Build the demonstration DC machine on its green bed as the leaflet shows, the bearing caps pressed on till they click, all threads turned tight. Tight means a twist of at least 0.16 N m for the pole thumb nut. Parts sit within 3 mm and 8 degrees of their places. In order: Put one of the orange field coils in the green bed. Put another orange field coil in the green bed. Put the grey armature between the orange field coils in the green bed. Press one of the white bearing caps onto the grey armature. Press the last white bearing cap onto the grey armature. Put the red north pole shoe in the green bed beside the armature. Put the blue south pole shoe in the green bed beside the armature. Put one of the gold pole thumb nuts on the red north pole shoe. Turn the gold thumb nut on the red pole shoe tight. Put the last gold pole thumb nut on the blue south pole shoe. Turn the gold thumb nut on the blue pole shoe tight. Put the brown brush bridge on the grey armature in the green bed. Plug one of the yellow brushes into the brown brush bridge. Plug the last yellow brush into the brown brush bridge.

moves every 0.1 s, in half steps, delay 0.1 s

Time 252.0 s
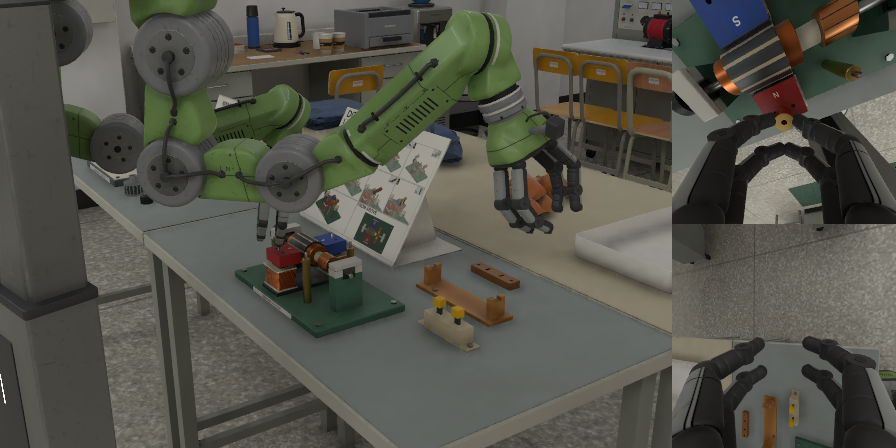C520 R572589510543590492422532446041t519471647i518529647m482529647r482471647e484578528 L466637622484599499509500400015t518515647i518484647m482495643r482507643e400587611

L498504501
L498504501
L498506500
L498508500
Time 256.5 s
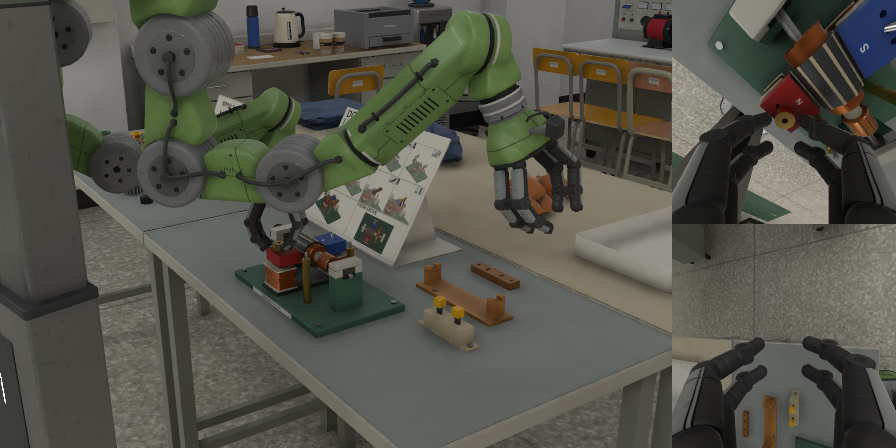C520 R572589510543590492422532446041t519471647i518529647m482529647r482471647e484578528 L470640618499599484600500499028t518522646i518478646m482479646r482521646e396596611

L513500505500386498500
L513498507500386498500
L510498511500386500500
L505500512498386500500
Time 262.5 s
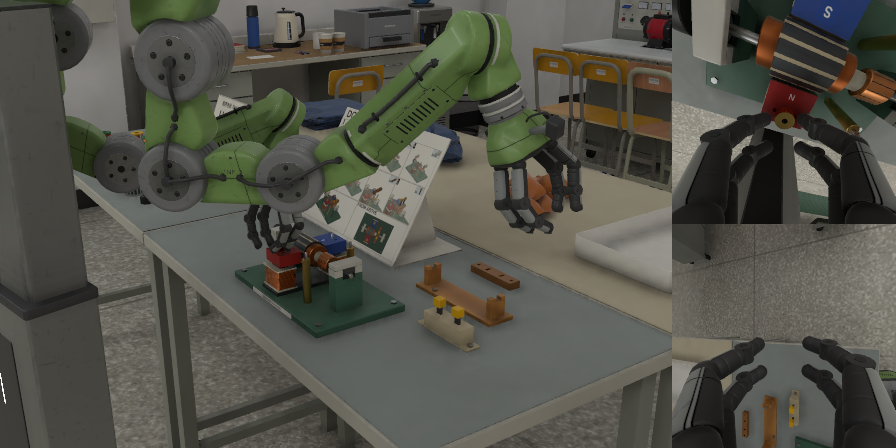C520 R572589510543590492422532446041t519471647i518529647m482529647r482471647e484578528 L468640618492599487589501454028t519522647i518478647m482479646r482521646e398596612

L513500499500384498500
L512500501500384498500
L513498505500384498500
L510498509498382500500
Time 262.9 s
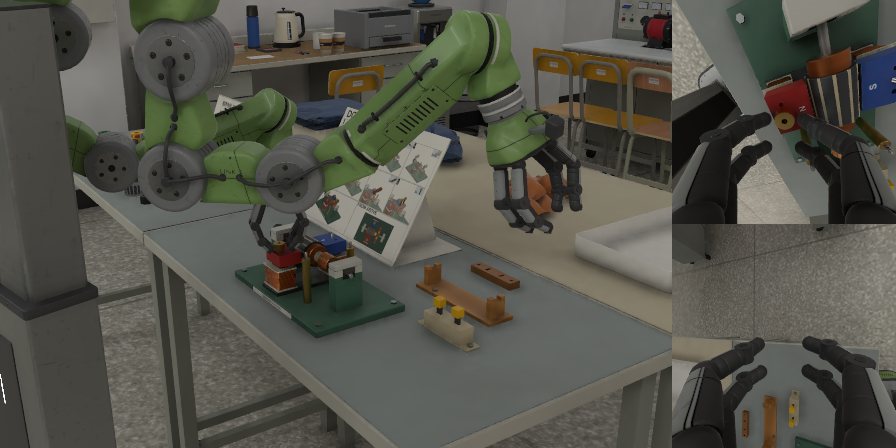C520 R572589510543590492422532446041t519471647i518529647m482529647r482471647e484578528 L472640618506599487592500540028t519522647i518478647m482478646r482521647e394595611

L508498510499382498500
L505500512500384498500
L503500513500384500500
L500500515500382500500
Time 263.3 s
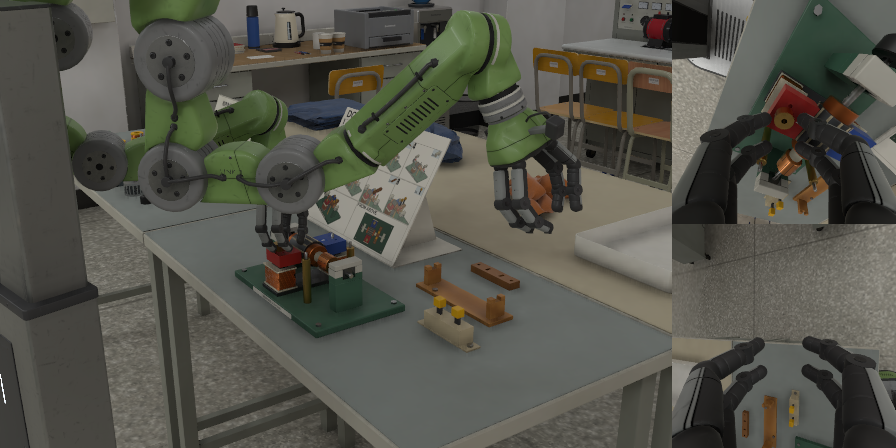C520 R572589510543590492422532446041t519471647i518529647m482529647r482471647e484578528 L474640621515599496527500596028t519522647i518478647m482478646r482522647e390593610

L496500515500384500500
L492498514500384500500
L490498514500382498500
L487500511500382498500
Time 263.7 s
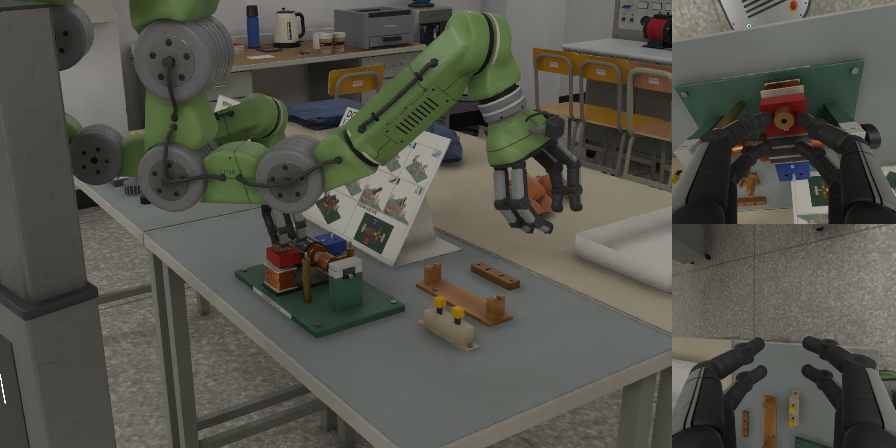C520 R572589510543590492422532446041t519471647i518529647m482529647r482471647e484578528 L473640625512599509442499582028t519522647i518478647m482478646r482522647e390589609

L483500508500382500500
L482498506500382500500
L483498502500382498500
L482498499500382498500
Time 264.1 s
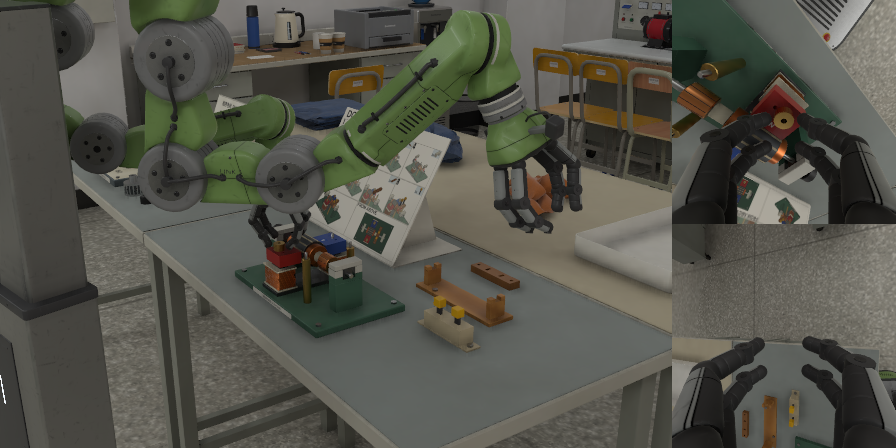C520 R572589510543590492422532446041t519471647i518529647m482529647r482471647e484578528 L471640627502599516401499517028t519522647i518478647m482478646r482522647e393585609

L483498496500382498500
L484500492498382500500t500498500i500502500r500499500
L486500490498382500500t500494500i500506500m500506501r500495500
L488500489500382500500m500510501
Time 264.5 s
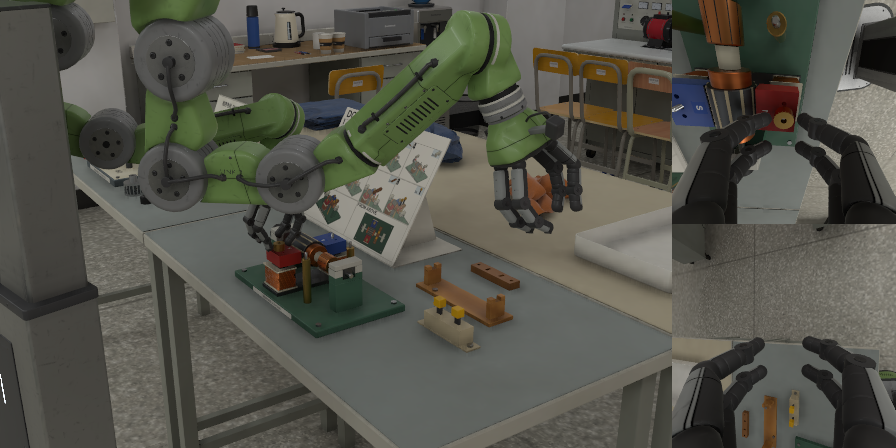C520 R572589510543590492422532446041t519471647i518529647m482529647r482471647e484578528 L467640625488599511432500426026t519521647i518479647m482478646r482521647e398583610

L493500486500382498500t500494499i500506499m500506500r500495500
L496500484500384498500t500499499i500502499m500506499r500495500
L496500491500418500500r500495500
L497500497t500495498i500508498m500507498r500495498
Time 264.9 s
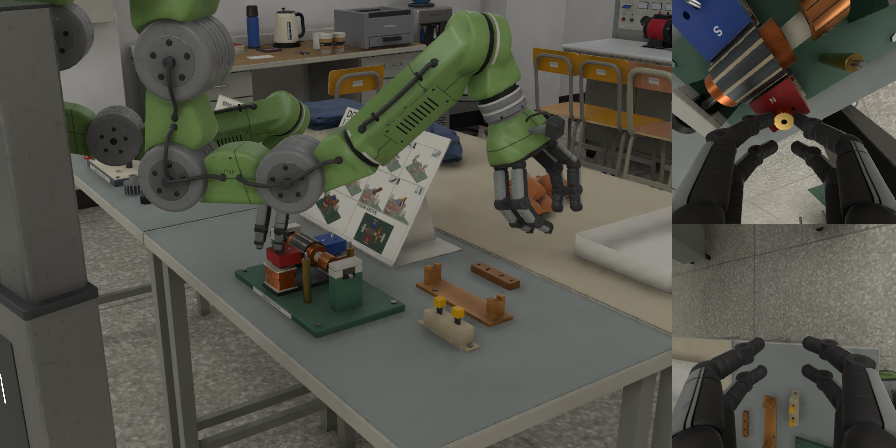C520 R572589510543590492422532446041t519471647i518529647m482529647r482471647e484578528 L466640622485599499511500401019t519517647i518482647m482486647r482515647e399583611

L497500503500530500500t500488496i500515495m500513495r500489495
L499500510500582500500t500483493i500521491m500519491r500483491
L500500515500610500500t500485494m500515493r500486493
L504498516500618500500t500485494i500521491r500489495
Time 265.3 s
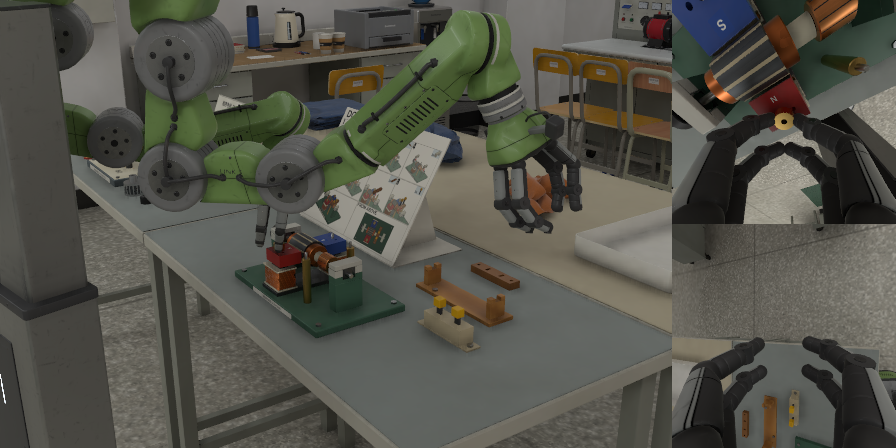C520 R571589510543590492422532446041t519471647i518529647m482529647r482471647e484578528 L466640623485599504478500402015t519515646i518484646m482496643r482507643e399586610

L507498514500618500500
L510498511500618500500
L513500507500620500500
L514498503500620500500
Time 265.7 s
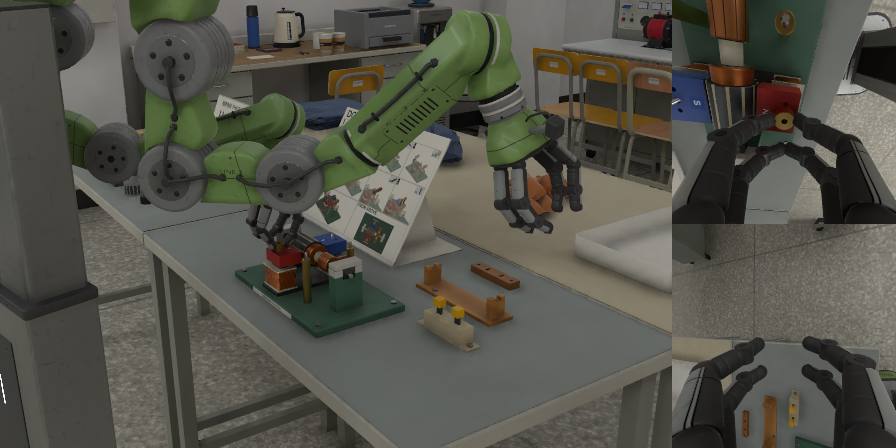C520 R572589510543590492422532446041t519471647i518529647m482529647r482471647e484578528 L468640626493599514410500457015t519515646i518484646m482496643r482507643e396594609

L513498499500618500500
L513500497500618500500
L512500493500618500500
L511498490500618500500
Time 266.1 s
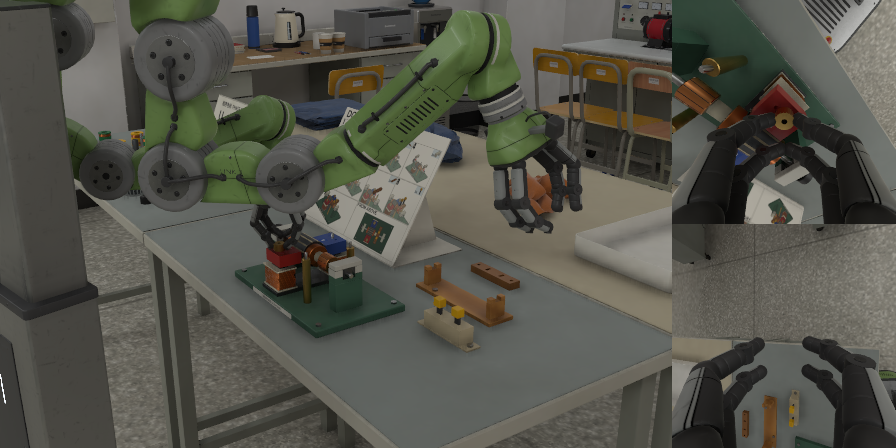C520 R572589510543590492422532446041t519471647i518529647m482529647r482471647e484578528 L471641626505599515406500533015t519515646i518484646m482496643r482507643e394599609

L507498487500620500500
L503500486500620500500
L502500484500618500500
L498498483500618500500
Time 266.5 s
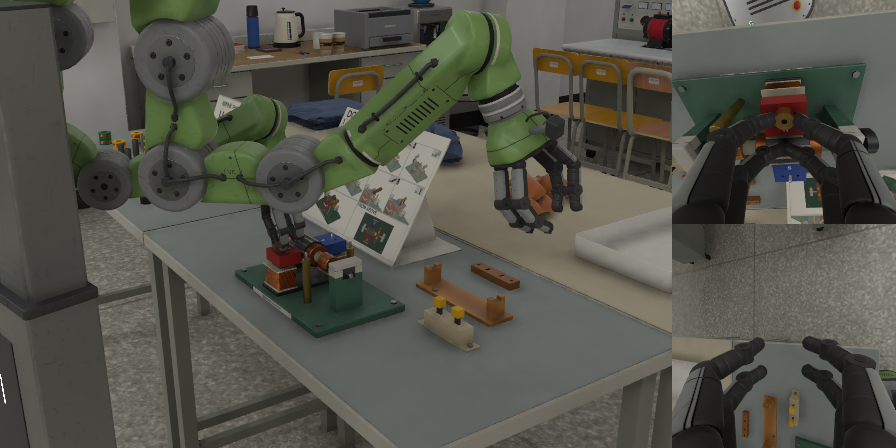C520 R572589510543590492422532446041t519471647i518529647m482529647r482471647e484578528 L474641623515599504478500598015t519515646i518484646m482496643r482507643e393604610

L494498484500618500500
L491500485500618500500
L487500488500618500500
L484500490500618500500
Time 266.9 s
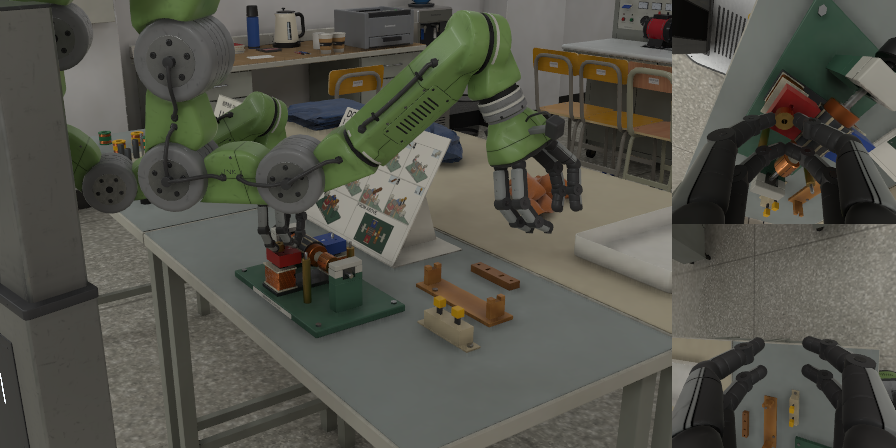C520 R572589510543590492422532446041t519471647i518529647m482529647r482471647e484578528 L473641619512599490562500578015t519515647i518485646m482496643r482507643e395605611

Re500502500 L483500494502618500500e515480504
L482500497502618500500
L482500499500618500500
L481498503500618500500t499487494i500518492m500510495r500490495
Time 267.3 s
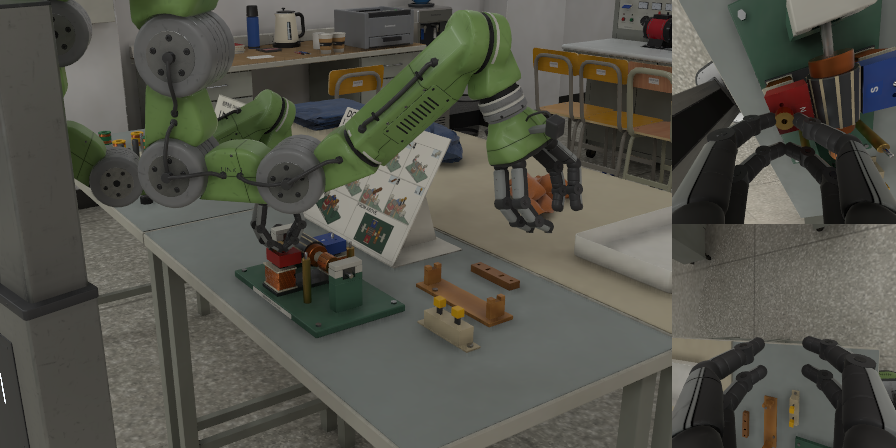C520 R572589510543590492422532446041t519471647i518529647m482529647r482471647e484579528 L470641618500599485600500500015t519515647i518485646m482496643r482507643e398602612

L483498508500618500500t500494498i500508497m500504498r500495498
L485500511500616502500t501500500i500499500m500499500r500501500
L488498507500582500500t500501500
L493498502500534500500t500502500i500498500m500499500r500502500
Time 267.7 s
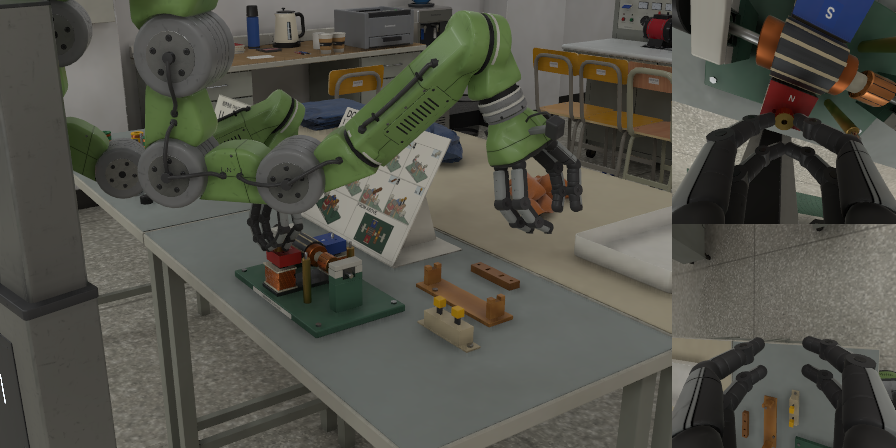C520 R572589510543590492422532446041t519471647i518529647m482529647r482471647e484579528 L467641619488599490565500424017t519517647i518483647m482495644r482508644e400597612

Lt500502500i500498500m500498500r500502500
L498500501500500500500t500504500i500496500m500496500r500504500
Lt500505500i500496500m500488502r500509502
Lt499503500m500487502r500509502
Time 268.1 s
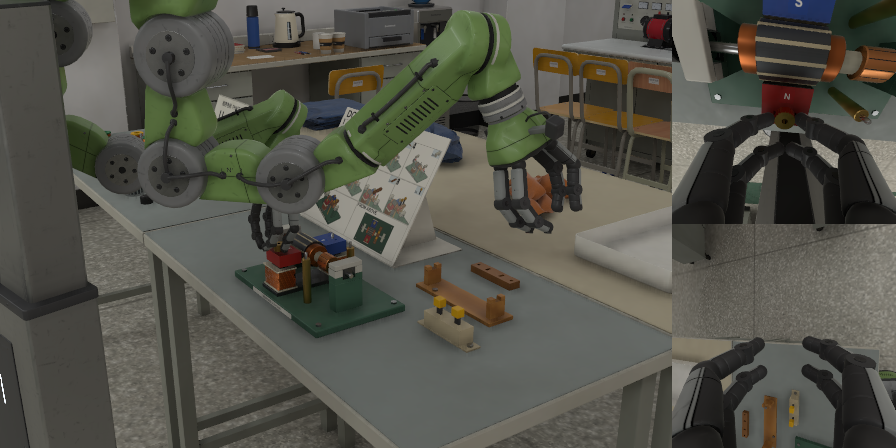C520 R572589510543590492422532446041t519471647i518529647m482529647r482471647e484579528 L466641620487599491559500420024t519520647i518480647m482492644r482511644e400597612

L499498498500494498500m500489502r500508502
L501496494500456498500
L506496491500410500500m500496501r500503501
L512496493500386500500r500502501
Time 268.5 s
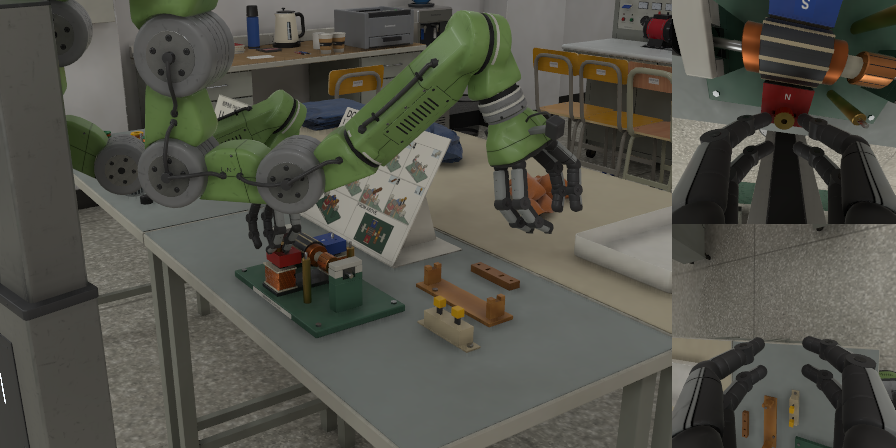C520 R572589510543590492422532446041t519471647i518529647m482529647r482471647e484579528 L467640619490599489577500436028t518522647i518478647m482480646r482520646e399596612

L512498495499382498500
L513498499499382498500
L512498503500382500500
L511500505500382500500
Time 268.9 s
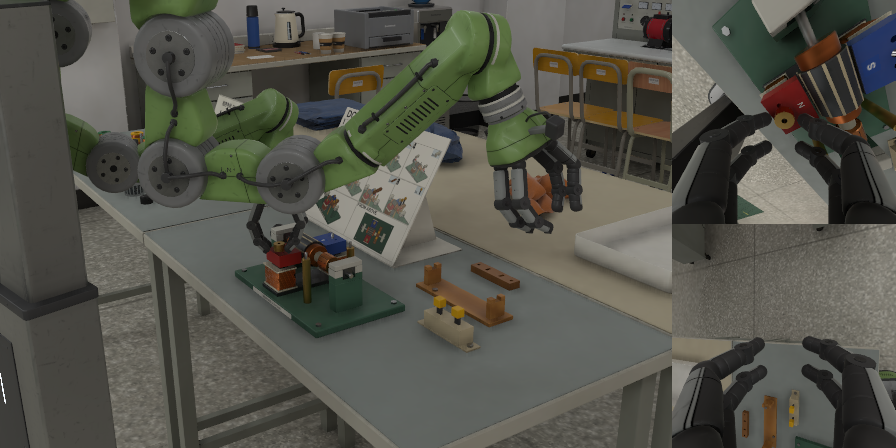C520 R572589510543590492422532446041t519471647i518529647m482529647r482471647e484579528 L470640618502599485600500508028t518522647i518478647m482478646r482521647e396596611

L511500507500382498500
L510498511500382500500
L507498512498382500500
L502500515499382498500
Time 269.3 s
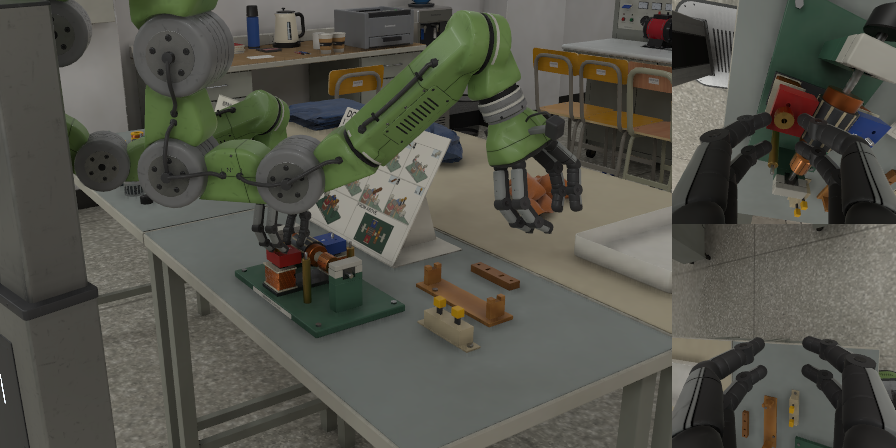C520 R572589510543590492422532446041t519471647i518529647m482529647r482471647e484579528 L474640620514599493546500589028t518522647i518478647m482478646r482522647e391594610

L498500516500382498500
L496498515500382500500
L492498514500382500500e507498498
L488498513500382500500e511502499
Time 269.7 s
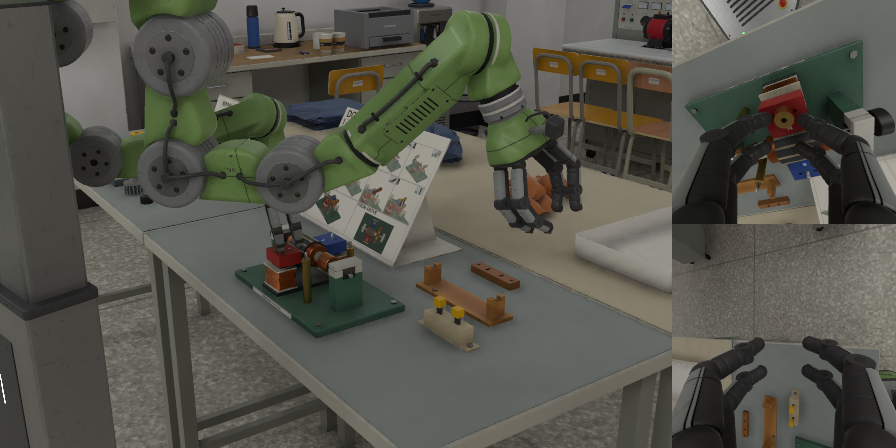C520 R571589510543590492422532446041t519471647i518529647m482529647r482471647e484579528 L474640624514599507459500591028t518522647i518478647m482478646r482522647e390592609

L487500511500382500500e515500500
L485498509499382498500e516494500
L482500506499382498500e518492501
L481498501500382500500e522492502
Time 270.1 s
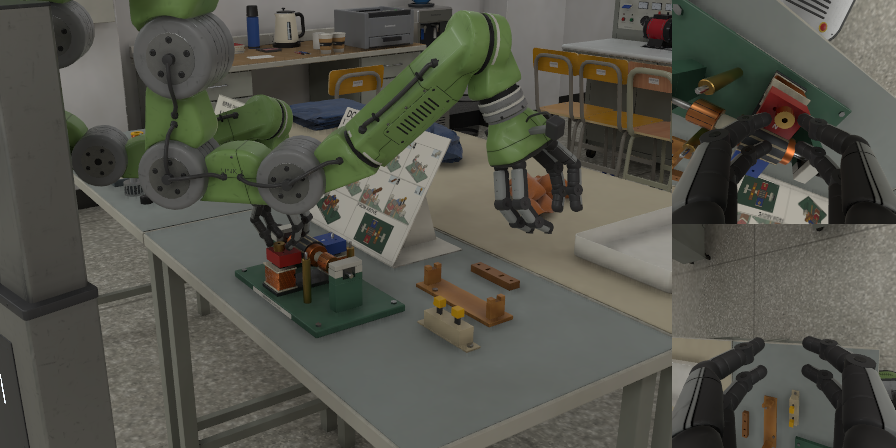C520 R572589510543590492422532446041t519471647i518529647m482529647r482471647e484579528 L472640626506599515407500536028t518522647i518478647m482478646r482522647e392591609

Re500502500 L482500497500380500500e524492502
L483500494500380500500
L486498492498382500500t500497500i500503500m500502500r500498500e519486505
L486498490499382498500t500494500i500505500m500507500r500495500e517498504
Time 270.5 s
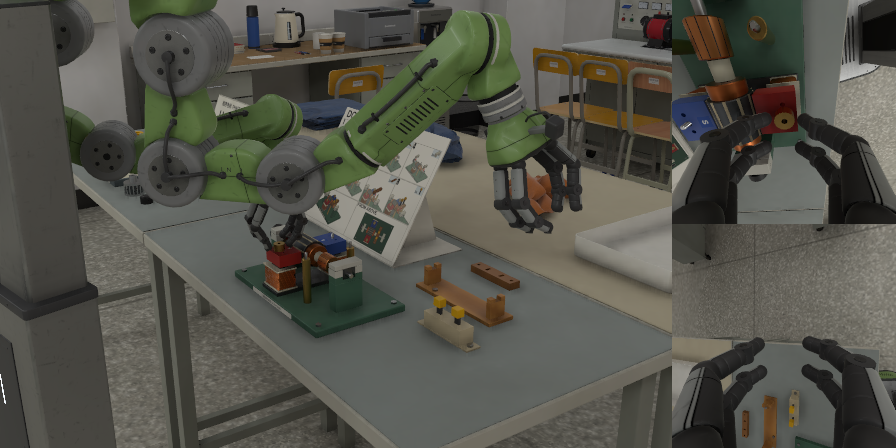C520 R572589510543590492422532446041t519471647i518529647m482529647r482471647e484579528 L467640626491599513420500440028t518522647i518478647m482478646r482522647e397588610

L488500489500380500500t500494500i500505500m500510500r500495500e513496505
L491500485500380500500t500494500i500505500m500505500r500495500e511492505
Re500502500 L495502486500388500500t500499499i500505500m500505500r500495500e505492505
Re502504500 L496502491500428500500t500498499i500502500m500501500r500499500e501494502
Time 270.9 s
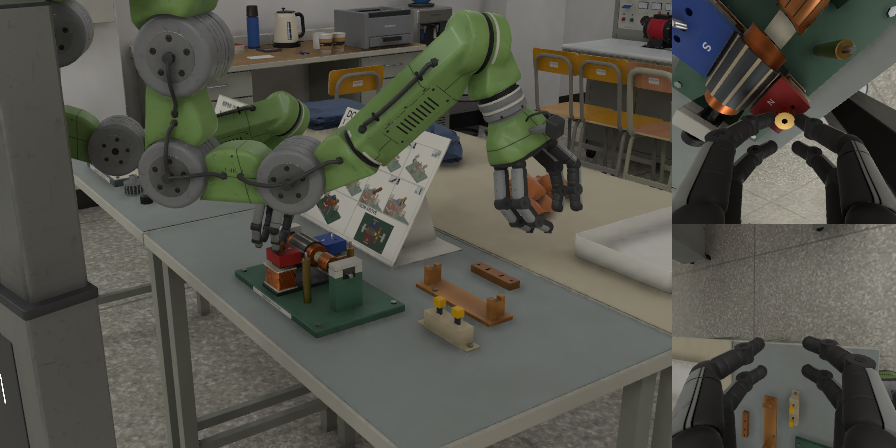C520 R572589510543590492422532446041t519471647i518529647m482529647r482471647e484579528 L466640622485599501496500400018t518517647i518483647m482486646r482516647e399587611

L497500497500478500500t500493497i500509496m500508497r500493497
L499500506500540500500t500487495i500515493m500514494r500486494
L499500512500590500500t500484494i500520491m500518492r500482492
L500498515500612500500m500513494r500487494
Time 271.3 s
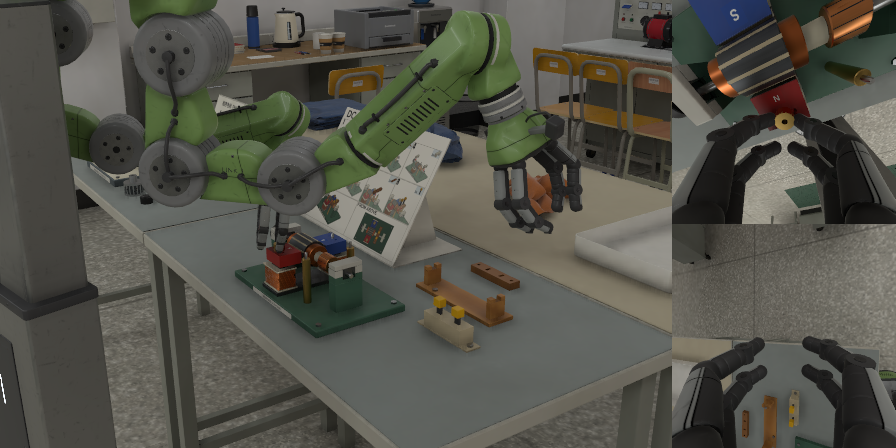C520 R572589510543590492422532446041t519471647i518529647m482529647r482471647e484579528 L466641623484599501494500400015t518516646i518484646m482495643r482507644e399589610

L504498516500618498500i500520492e493524496
Re496494501 L507498512500620498500
L510498511500618500500
L513498507502618500500
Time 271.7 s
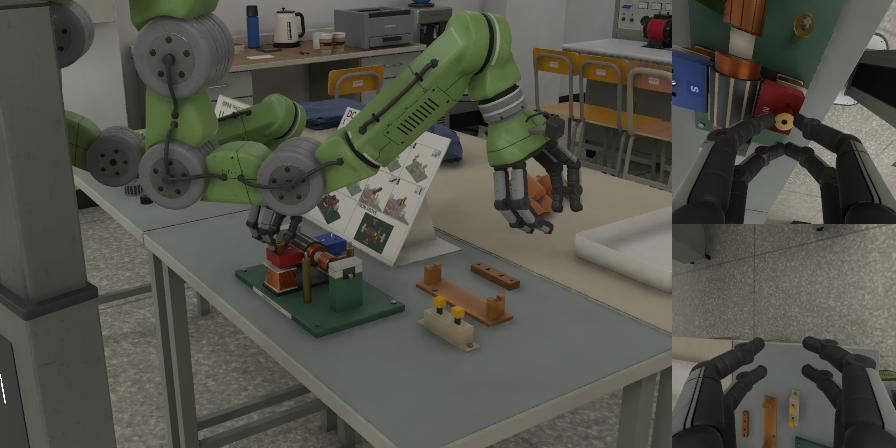C520 R572589510543590492422532447041t519471647i518529647m482529647r482471647e484578528 L467641626492599513419501441015t518515647i518484646m482495643r482507643e397596610

L514498503502620500500
L515498500500618500500
L513498497500618500500
L512498493500618500500
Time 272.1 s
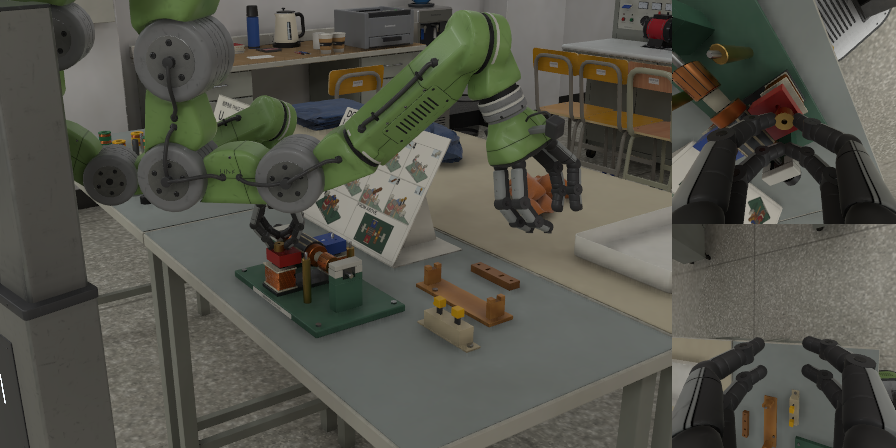C520 R572589510543590492422532446041t519471647i518529647m482529647r482471647e484578528 L471641627503599516401500516015t518515647i518485647m482495643r482507643e395602609

L511500490500618500500
L507500487500620500500
L505498487502620500500
L502498484502618500500
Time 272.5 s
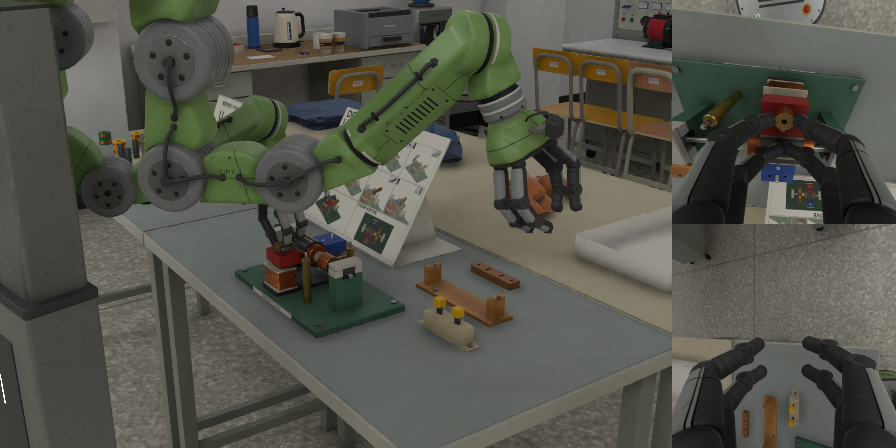C520 R572589510543590492422532446041t519471647i518529647m482529647r482471647e484578528 L474641624515599506461500592015t518515647i518485647m482495643r482507643e394608610

L498498485500618500500
L493500486500618500500
L491500485500618500500
L487498488500618500500e513488505
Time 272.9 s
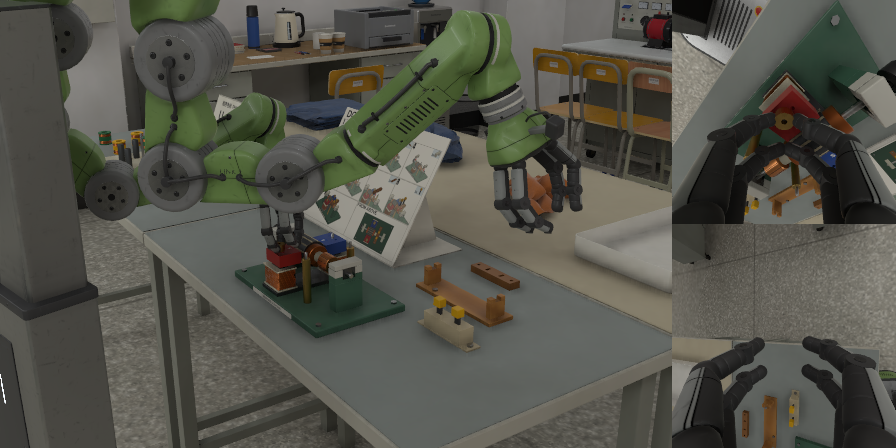C520 R572589510543590492422532446041t519471647i518529647m482529647r482471647e484578528 L474641621515599495537500593015t518515647i518484647m482495643r482507643e395609611

L486498490500618500500
L483500494502618500500
L482498497502618500500
L482498499500618500500
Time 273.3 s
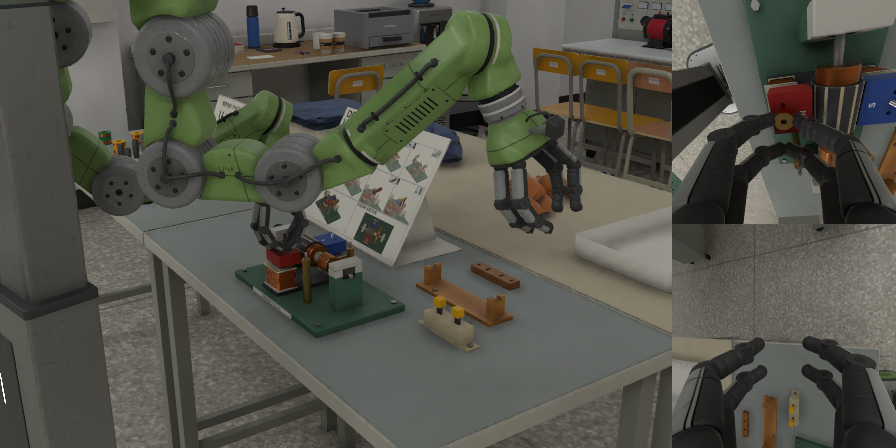C520 R572589510543590492422532446041t519471647i518529647m482529647r482471647e483578528 L471641618503599485598500518015t518515647i518484647m482495643r482507643e399606612

L481498503500618500500t500489495i500517493m500508496r500492496
L482498508500618500500t500496499i500507498m500503499r500497499
L485498511500612500500t500501500i500499500m500499500r500501500
L490498508500574500500t500501500m500499500r500501500
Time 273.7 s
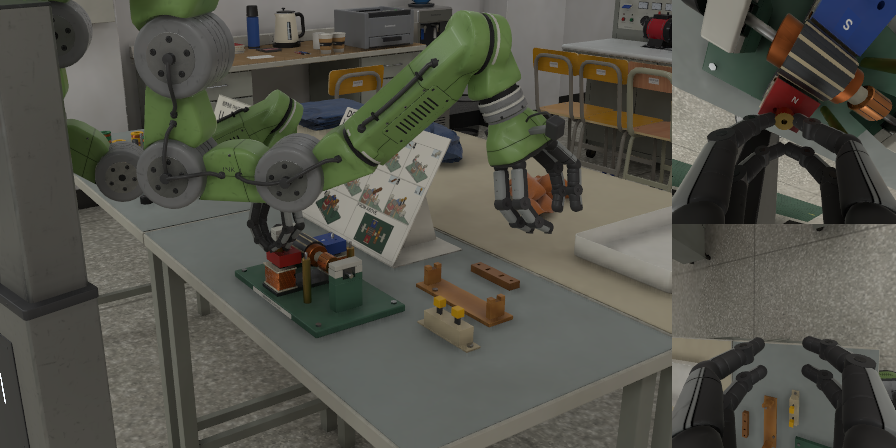C520 R572589510543590492422532446041t519471647i518529647m482529647r482471647e483578528 L467641619490599488576500435016t518516647i518484647m482495643r482507644e400597612

L495500503500528500500t500501500i500498500m500498500r500502500
Lt500502500i500498500m500498500r500502500
Lt500504499i500495499m500493500r500506500
Lt500506499i500494500m500489502r500509502
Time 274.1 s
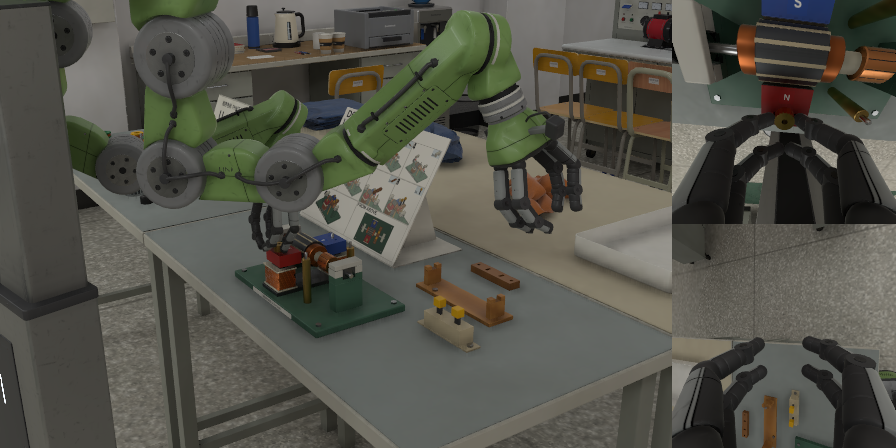C520 R572589510543590492422532446041t519471647i518529647m482529647r482471647e483578528 L466641620487599491559500419021t518519647i518482647m482493643r482510644e400597612

L499498498500488498500t500503500i500496500m500488503r500510503
L501496494500446498500t500501500i500499500m500491502r500508502
L506496491500404500500m500494501r500505501
L510496492500386500500m500497501
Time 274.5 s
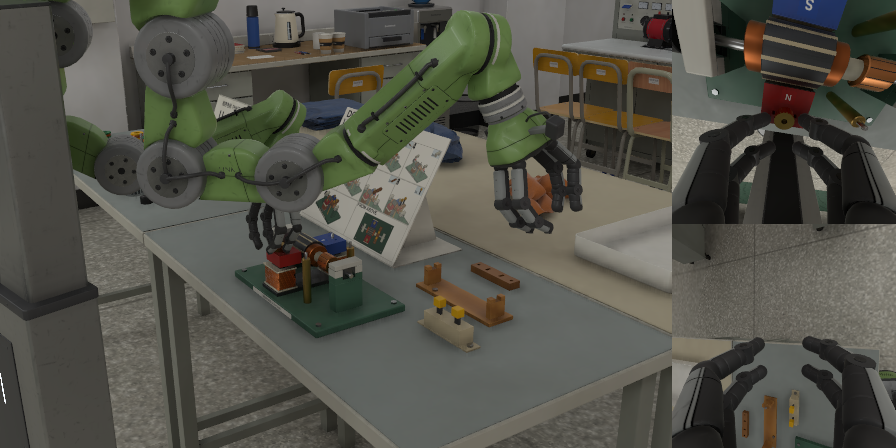C520 R572589510543590492422532446041t519471647i518529647m482529647r482471647e483578528 L467640619491599488579500439029t518522647i518478647m482481646r482520646e399596612

L512498495500382500500
L513498499499380498500
L514498503500382498500
L513498505500382500500
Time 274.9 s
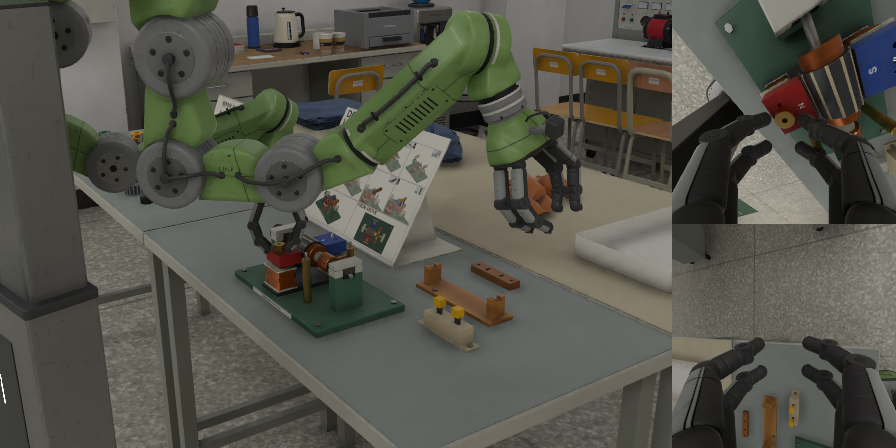C520 R572589510543590492422532446041t519471647i518529647m482529647r482471647e483578528 L471640618504599485597500524029t518522647i518478647m482478647r482521646e394595611

L510500509498382500500
L507500512500384498500
L505500514500384498500
L503498513498382500500
